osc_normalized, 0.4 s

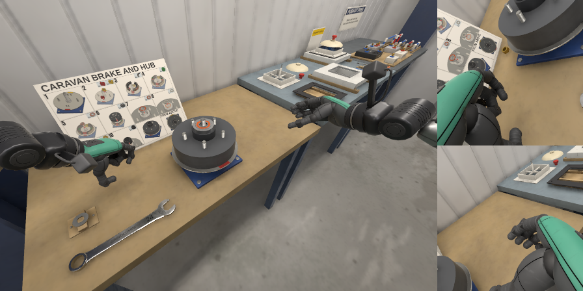R 560 -220 208, 31 75 -58, 92 -39 -1, 75, tips 15 2 125, 21 91 125, 4 92 126, -12 92 122, -28 93 108. L 433 261 115, 2 -1 -100, -95 33 -2, 28, tips 15 -17 109, 16 -77 109, 6 -43 74, -10 -40 65, -21 -39 59. Base. Head 0 36. Camera 149 0 484, 72 0 -69, 0 -100 0

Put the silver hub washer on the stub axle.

[0.000, 0.000, 0.000, 0.000, 0.000, 0.000, -0.55, 0.000, 0.000, 0.000, 0.000, 0.000, 0.000, 0.000, 0.000, 0.000, 0.000, 0.000, 0.000, 0.000, 0.000, 0.000, -0.285, 0.400, -0.194, 0.007, 0.007, -0.212, 0.35, 0.000, 0.002, 0.002, -0.001, -0.002, 0.000, 0.001, 0.000, 0.004, 0.000, 0.000, 0.000, 0.000, 0.000, 0.000, 0.000, 0.000, 0.000, 0.000, 0.000]
